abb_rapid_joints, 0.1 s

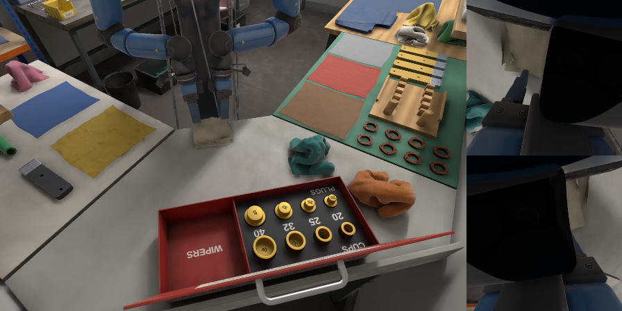R joints -53 -25 126 -9 -86 -45, 266 -32 39, 28 10 -95, 95 11 30, 62. L joints -52 -28 128 -12 -88 -32, 256 66 40, 29 -3 -96, -95 -12 -29, 62. Torso joints 687. Base. Camera 947 58 625, -64 4 -77, 8 100 -2
T_ROB_R: MoveAbsJ [-52.7,-24.6,125.9,-9.4,-86.3,-45.4], vmax, fine, tool0;
T_ROB_R: g_MoveTo 61.8;
T_ROB_L: MoveAbsJ [-52.4,-28.2,128.3,-12.4,-88.1,-32.0], vmax, fine, tool0;
T_ROB_L: g_MoveTo 62.4;
Set_torso [686.9];
Set_base [0.0,0.0,0.0];

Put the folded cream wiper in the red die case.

T_ROB_R: MoveAbsJ [-55.0,-25.9,124.9,-11.1,-83.2,-42.7], vmax, fine, tool0;
T_ROB_L: MoveAbsJ [-55.7,-29.5,127.2,-14.6,-85.4,-28.3], vmax, fine, tool0;
Set_base [0.2,0.0,0.0];
